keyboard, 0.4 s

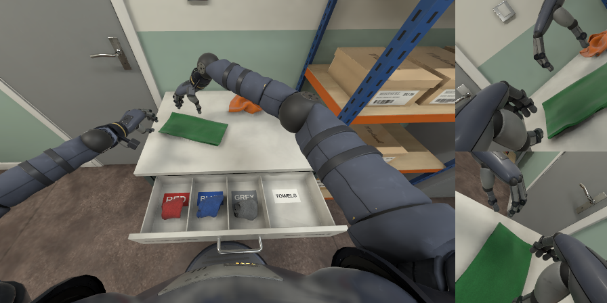R -165 398 546, -2 99 13, -95 -6 32, 80, tips 15 -1 125, 21 94 125, 4 94 125, -12 95 122, -27 96 107. L -316 436 485, 17 82 55, -24 58 -78, 27, tips 15 -26 125, 21 -67 126, 4 -68 125, -12 -68 121, -27 -70 109. Base. Head -5 52. Camera 1311, 0 79 62, 100 0 0

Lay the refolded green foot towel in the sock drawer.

R> d5 f6 s13 k6 x1 L> x1
